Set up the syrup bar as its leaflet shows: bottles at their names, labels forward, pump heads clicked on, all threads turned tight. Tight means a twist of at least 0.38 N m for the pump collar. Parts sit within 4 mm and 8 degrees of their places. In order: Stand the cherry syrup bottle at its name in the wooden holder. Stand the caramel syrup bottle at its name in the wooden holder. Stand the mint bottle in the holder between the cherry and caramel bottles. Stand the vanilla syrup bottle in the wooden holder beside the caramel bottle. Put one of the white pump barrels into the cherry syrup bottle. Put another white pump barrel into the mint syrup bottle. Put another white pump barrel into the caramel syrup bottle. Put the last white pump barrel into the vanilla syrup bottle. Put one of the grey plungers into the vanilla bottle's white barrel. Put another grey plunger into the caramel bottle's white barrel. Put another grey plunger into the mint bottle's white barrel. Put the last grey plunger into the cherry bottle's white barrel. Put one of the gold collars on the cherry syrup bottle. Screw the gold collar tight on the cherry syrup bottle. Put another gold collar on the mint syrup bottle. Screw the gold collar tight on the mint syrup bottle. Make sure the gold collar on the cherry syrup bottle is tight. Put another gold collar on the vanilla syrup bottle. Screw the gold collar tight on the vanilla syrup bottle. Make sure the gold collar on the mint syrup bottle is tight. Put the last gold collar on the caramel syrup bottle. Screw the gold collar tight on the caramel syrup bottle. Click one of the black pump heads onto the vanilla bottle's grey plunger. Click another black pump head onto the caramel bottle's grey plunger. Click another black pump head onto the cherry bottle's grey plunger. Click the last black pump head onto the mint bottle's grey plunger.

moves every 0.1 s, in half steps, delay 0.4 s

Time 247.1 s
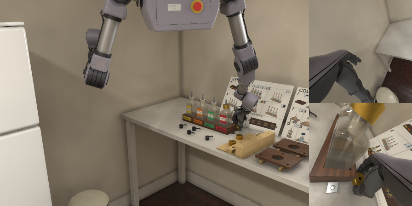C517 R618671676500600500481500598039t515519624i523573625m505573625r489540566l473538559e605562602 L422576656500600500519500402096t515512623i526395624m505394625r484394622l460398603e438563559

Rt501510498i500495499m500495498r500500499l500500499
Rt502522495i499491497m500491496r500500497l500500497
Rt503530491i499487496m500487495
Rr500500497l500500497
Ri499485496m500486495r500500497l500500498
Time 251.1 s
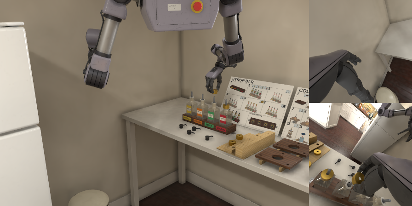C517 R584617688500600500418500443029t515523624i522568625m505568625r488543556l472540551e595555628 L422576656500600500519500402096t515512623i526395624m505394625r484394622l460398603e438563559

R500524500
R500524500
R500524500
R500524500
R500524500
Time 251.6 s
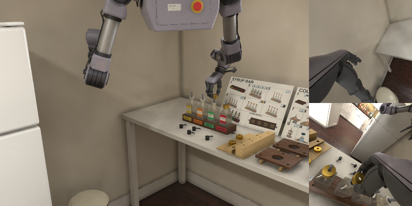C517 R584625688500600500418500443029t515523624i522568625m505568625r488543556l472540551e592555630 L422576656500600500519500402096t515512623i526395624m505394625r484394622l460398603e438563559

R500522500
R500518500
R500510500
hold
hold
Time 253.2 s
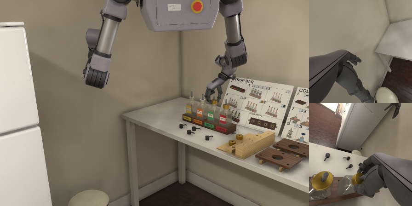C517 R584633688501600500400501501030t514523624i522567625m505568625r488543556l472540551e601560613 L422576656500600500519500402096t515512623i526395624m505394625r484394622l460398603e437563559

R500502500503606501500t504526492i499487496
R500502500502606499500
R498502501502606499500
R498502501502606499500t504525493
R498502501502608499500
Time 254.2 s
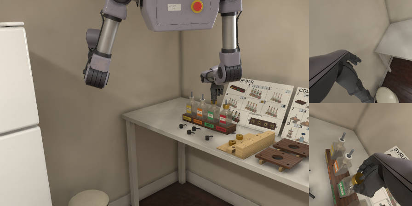C517 R584633689499600500534500594030t514523624i522567625m505568625r488543556l472540551e577568587 L422576656500600500519500402096t515512623i526395624m505394625r484394622l460398603e438563559

R498500501499608498500m500491497
R500502500500606500500
R500502500500606500500t504522494i499489497m500490497
R500500500498606501500
R500500500498600501500t504524494i499488497m500489497
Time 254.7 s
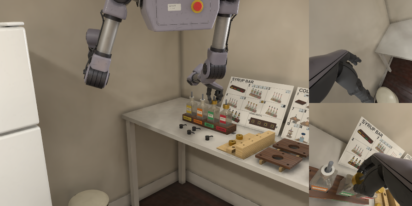C517 R584633689500600501594500535030t514523624i522567625m505568625r488543556l472540551e566566600 L422576656500600500519500402096t515512623i526395624m505394625r484394622l460398603e438563559

R500500500497584499500
R500500500497560499500
R500500500498530501500t503522494m500489496
Rt503520495i499488497m500490497
Rt503519495i499489497
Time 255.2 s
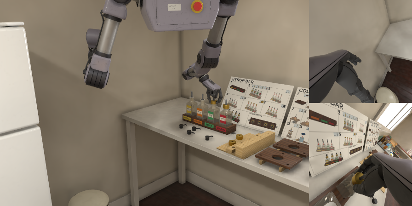C517 R584633689500600501579500439030t515523624i522568625m505568626r488543556l472540551e564555630 L422576656500600500519500402096t515512623i526395624m505394625r484394622l460398603e438563559

Rm500491497
Rt502512497i499493498m500494498
Rt500503500i500498500m500498500
R500498500t500499500i500501500m500501500
hold
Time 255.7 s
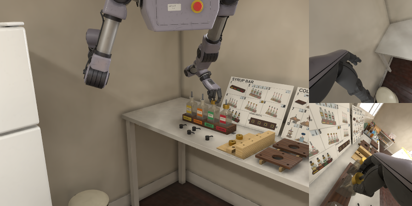C517 R584633689500600500567500425030t515523624i522568625m505568626r488543556l472540551e565553634 L422576656500600500519500402096t515512623i526395624m505394625r484394622l460398603e438563559

R500500500500496500500i500501500m500501500
R501500502500490500500t500500499i500501500m500501500
R498500501500480500500t500497500i500504500m500504500
R498500501500462500500t500493500i501508500m500508499r500499504l500499503
R500502500500440500500t500496500i501506499r500498506l501498505
R500502500500416500500t500499500m500503499r500497507l501498506
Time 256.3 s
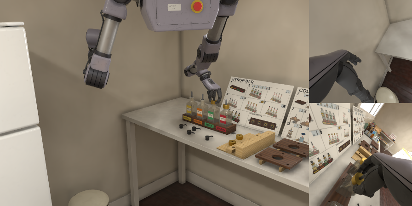C517 R584633689500600500568500427034t515521624i523570626m505570626r488543556l472540551e565553634 L422576656500600500519500402096t515512623i526395624m505394625r484394622l460398603e438563559

R499502498500396500500i500500499r500499505
R496500498502390499500i500499500m500499500r500500504l500500503
R499500498502388499500l500500502
R499500498503388501500i500500501r500500502
R500500500503386501500
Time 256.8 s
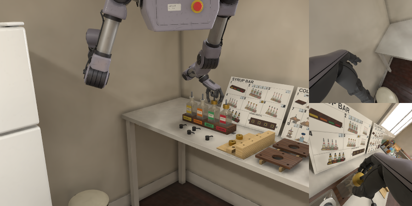C517 R584633689499600499598500481045t515517624i523577625m505577625r489540563l473538557e563562616 L422576656500600500519500402096t515512623i526395624m505394625r484394622l460398603e438563559

R499500498503386501500
R500500500503388501500
R500500500501390502500
R500500500501392502500
R500498500501392502500
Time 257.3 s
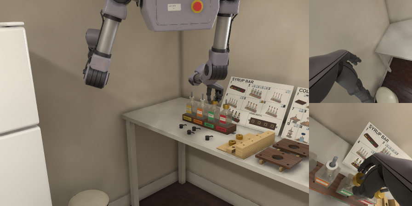C517 R584633689500600499575500567045t515517624i523577626m505577625r489540566l473538559e569567595 L422576656500600500519500402096t515512623i526395624m505394625r484394622l460398603e437563559

R501498497501392502500
R502498499501390502500
R500498500499390503500
R498498501498388504500
R500498500498386504500
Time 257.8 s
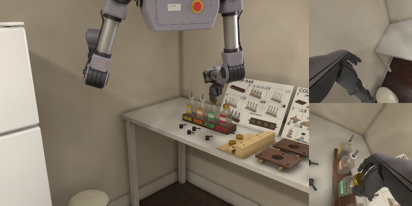C517 R583633689501600500475501597045t515517624i523577626m505577625r489540566l473538559e590567587 L422576656500600500519500402096t515512623i526395624m505394625r484394622l460398603e437563559

R503496501498386504500
R503496501498386504500
R501498502498386504500
R498498501497390502500
R498496501498410501500
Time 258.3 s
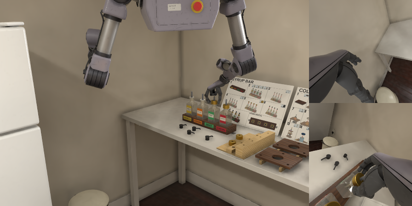C517 R584633688502600501405501531045t515517624i523577626m505577625r489540566l473538559e603562607 L422576656500600500519500402096t515512623i526395624m505394625r484394622l460398603e438563559

R498496501497434499500
R501498497497464499500
hold
hold
hold
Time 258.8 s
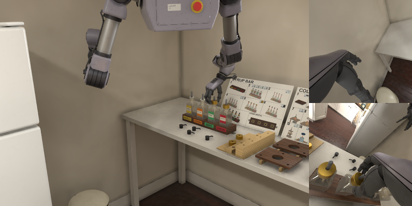C517 R584633689500600501415500447045t515517624i523577626m505577625r489540566l473538559e591554632 L422576656500600500519500402096t515512623i526395624m505394625r484394622l460398603e438563559

R501500502t500502500i500498500m500499500
R502500503t500505500i499494500m500495500
R502500503499502498500t500508500m500492500
R501500502499504498500t500504500i499494500m500495500
R500500500500506500500t500504500i500495500m500495500
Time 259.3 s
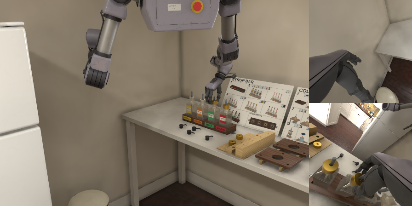C517 R584633688500600500418500443044t515517624i523576626m505576625r489540566l473538559e590553634 L422576656500600500519500402096t515512623i526395624m505394625r484394622l460398603e438563559

R500500500500514500500t501506499i500496499m500498499
R500500500500530500500t502521494i499490497m500491497r500500497l500500498
R500500500500550500500t504534488i499483495m500486494
R502502499500574500500t504535487i499482494m500485494r500500497l500500497
R500500500501594502500i498480494m500483494r500500497
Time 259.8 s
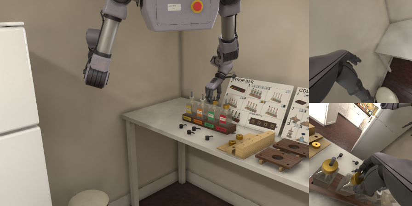C517 R584633689500600500416500446033t515522625i523570626m505569625r489540566l473538559e590552634 L422576656500600500519500402096t515512623i526395624m505394625r484394622l460398603e438563559

R499500498501604502500m500484494l500500498
R499500498503602501500t505531489i499482495m500485495r500500497l500500498
R500500500503602501500t505529490i499484495m500487495r500500497l500500498
R500502500503604501500t505526492i499486496m500489496l500501498
R498500501503604501500t505523493i499487497m500490497r500501497l500501498
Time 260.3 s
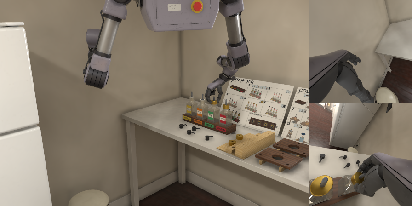C517 R584633689501600499400501505029t513525624i522569625m505568625r489540562l473538556e599559619 L422576656500600500519500402096t515512623i526395624m505394625r484394622l460398603e437563559

R497500499503606501500t504521494i499488497m500491497l500501498
R497500499502606499500t504520494i499489497m500492497l500501498
R498500501502604499500t503519495r500501499
R498502501502604499500r500502499l500501499
R498500501502604499500t503522494i499488497m500491497
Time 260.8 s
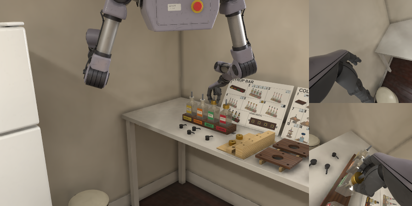C517 R584633689500600499452501588029t515524624i522570625m505568625r488541557l473539552e597566590 L422576656500600500519500402096t515512623i526395624m505394625r484394622l460398603e437563559

R497500502501604497500t503524493i499487497m500491497
R497500502501604497500t504525493i499486497m500490497
R497500502501602497500t504526492
R497500502501604497500t505525492
R497500502499604498500t504524493i499487496
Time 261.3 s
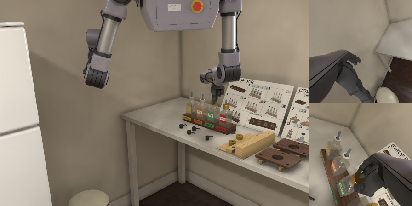C517 R584633689498600499543501590030t514524624i522569625m505568625r488543556l472540551e577568587 L422576656500600500519500402096t515512623i526395624m505394625r484394622l460398603e438563559

R499500503499604498500t504523494m500491497
R499500503499602498500
R498500501497606499500t504521494i499489497
R498500501497604499500m500492497
R499500503497600499500t504522494
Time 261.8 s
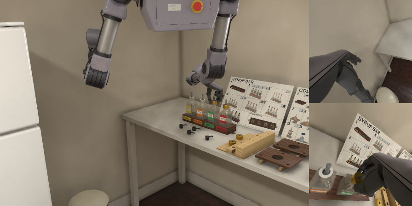C517 R584633689499600501598501520029t514524624i522569625m505568625r488543556l472540551e565566604 L422576656500600500519500402096t515512623i526395624m505394625r484394622l460398603e438563559

R501500502497584499500t504523493i499487497m500491497
R500500500498562501500t504525493m500490497
R500500500498534501500t505525492i499486496
R500500500498514501500
hold
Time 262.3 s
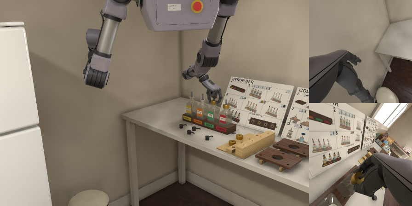C517 R584633689500600501577500436030t514524624i522569625m505568625r488543556l472540551e564555629 L422576656500600500519500402096t515512623i526395624m505394625r484394622l460398603e438563559

hold
Rt502516496i499490498m500493498
Rt501505499i500497499m500498499
R501500502500498500500t500499500i500501500m500501500
R500500500500496500500
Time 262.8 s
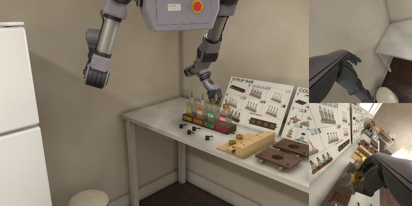C517 R584633689500600500566500425030t515524624i523570626m505568625r488543556l472540551e565553634 L422576656500600500519500402096t515512623i526395624m505394625r484394622l460398603e438563559

R500500500500490500500
R500500500500482500500t500499500i500501500m500501500
R500500500500466500500t500497500i500503500m500503500
R500500500500448500500t500494500i501506500m500507500r500499503l500499502
R499502498500420500500t500495500i500504500r500498506l501498505
R499502498502400499500t500497500m500504500r500497507l501498506
R499502498502390499500m500501500r500498506l500499505
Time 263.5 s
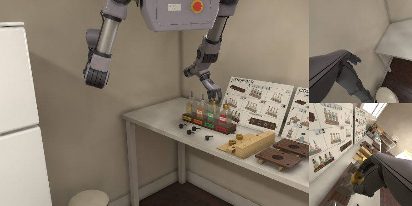C517 R584633689500600500572500430034t515522624i523572626m505570625r488543556l472540551e564554632 L422576656500600500519500402096t515512623i526395624m505394625r484394622l460398603e438563559

R502502499502388499500i500499500r500499504l500500504
R502500499502388499500r500500503
R501500497502386499500
R500500500501388502500t500501500
R501500502501388502500
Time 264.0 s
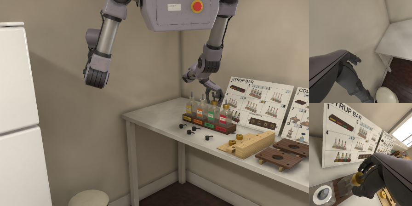C517 R584633689500600499600500507045t515517624i523577626m505577625r489540564l473538558e565565606 L422576656500600500519500402096t515512623i526395624m505394625r484394622l460398603e437563559

R500500500503388501500
R502500499503390501500
R503498501501390502500
R501498502499392503500
R499498503500392504500
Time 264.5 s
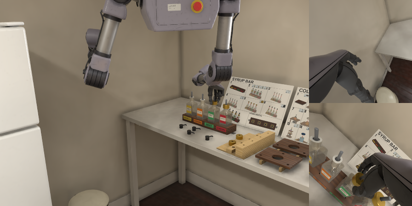C517 R584633689500600499555501584044t515517624i523576626m505577625r489540566l473538559e574568589 L422576656500600500519500402096t515512623i526395624m505394625r484394622l460398603e437563559

R498498501500388504500
R501498502499386503500
R499498503498386504500
R499498503498384504500
R499496503498388504500
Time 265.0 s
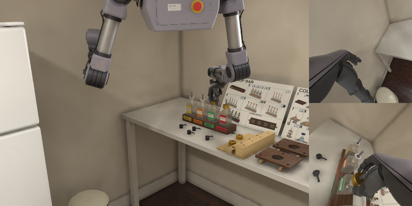C517 R584634689502600500461501592044t515517624i523576626m505577625r489540566l473538559e594566589 L422576656500600500519500402096t515512623i526395624m505394625r484394622l460398603e437563559

R500496500497390502500
R498496501497388502500
R497496502497404502500
R496496500497428499500
R499498498497458499500
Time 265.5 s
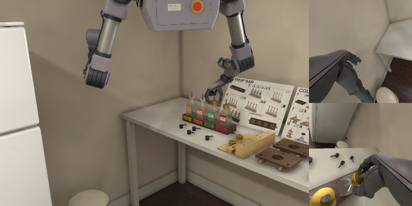C517 R584634689501600501400501504044t515517624i523576626m505577625r489540566l473538559e599559618 L422576656500600500519500402096t515512623i526395624m505394625r484394622l460398603e438563559

hold
hold
hold
Rt500501500i500498500m500499500
Rt500504500i499495500m500496500
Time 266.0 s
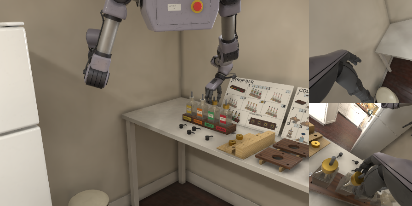C517 R584633689499600501418500443044t515517624i523576626m505577625r489540566l473538559e589552635 L422576656500600500519500402096t515512623i526395624m505394625r484394622l460398603e438563559

Rt500508500i499494500m500492500
R500500500500502500500t500504500i499494500m500495500
R500500500500508500500t500504500i500495500m500495500
R502500499500514500500t500506499i500495499m500498499
R502500499500532500500t502521495i499489497m500491497r500500498l500500498
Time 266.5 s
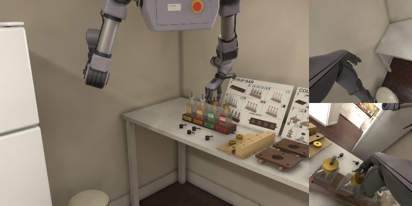C517 R584633689500600500418500443041t515519624i523574626m505575625r489540566l473538559e589552635 L422576656500600500519500402096t515512623i526395624m505394625r484394622l460398603e438563559

R502500499500550500500t504534488i499483494m500486494r500500497
R502502499500574500500t505536486i498481494m500484494l500500497
R500502500500592500500i498480494m500484494r500500497
R501500497501604502500t505533487r500500497l500500498
R499500498503604501500t505531489i498481495m500486495l500500498
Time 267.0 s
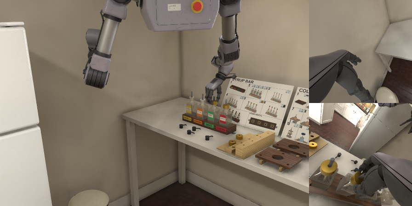C517 R584633689500600500412500453031t514523624i523570626m505569625r489540566l473538559e592554632 L422576656500600500519500402096t515512623i526395624m505394625r484394622l460398603e437563559

R499500498501606502500t505528490i499483495m500487495r500500497l500500498
R499500498501604502500t505525492i499484496m500489496l500501498
R499502498503604501500t505521494i499486497m500491497r500501497l500501498
R497502499502604499500t504519495i499487497m500492498l500501498
R497500499502604499500t503518495i499488497m500493498r500501498l500501498
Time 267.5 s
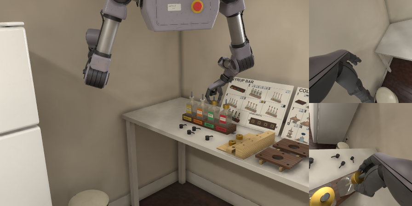C517 R584633689501600499409501541029t514525624i523570626m505568625r489540560l473538555e603562603 L422576656500600500519500402096t515512623i526395624m505394625r484394622l460398603e437563559

R497500499502604499500t503517496r500501499
R497502499502602499500r500501499l500501499
R497502502501602497500t503520495i499488497m500492498r500502499
R496500500501604497500t503522494i499487497
R496500500501606497500t503523493m500492497
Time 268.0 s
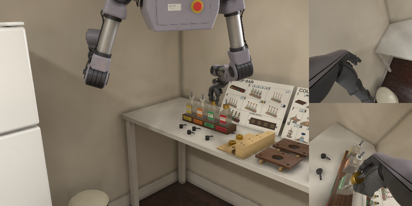C517 R584633689499600499479501598030t515524624i523570626m505568625r488541557l472540552e589567586 L422576656500600500519500402096t515512623i526395624m505394625r484394622l460398603e438563559

R497502502501604497500
R498502504501604497500t504522494
R498500501499604498500
R498500501499602498500t505523493i499487496
R499500503499604498500
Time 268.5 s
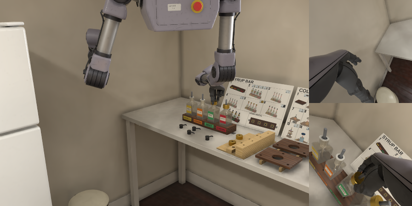C517 R584634688499600500566501575030t514524624i522570626m505568625r488543556l472540551e571568592 L422576656500600500519500402096t515512623i526395624m505394625r484394622l460398603e438563559

R499500503499606498500
R499500503497604499500t504525492i499485496m500491497
R501500502498600501500t504527492i499484496m500490497
R501500502498584501500t504528491
R500500500497564499500
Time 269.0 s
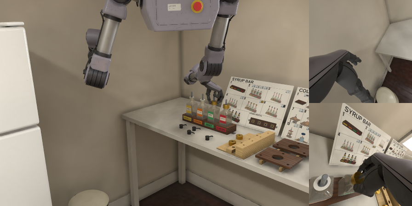C517 R584634689500600501600501491030t515524624i522569625m505567624r488543556l472540551e563562615 L422576656500600500519500402096t515512623i526395624m505394625r484394622l460398603e438563559

R500500500497536499500t505526492
Rt504525493i499485496
Rt504524493m500491497
Rt504523493
Rt503515497i499490498m500495499
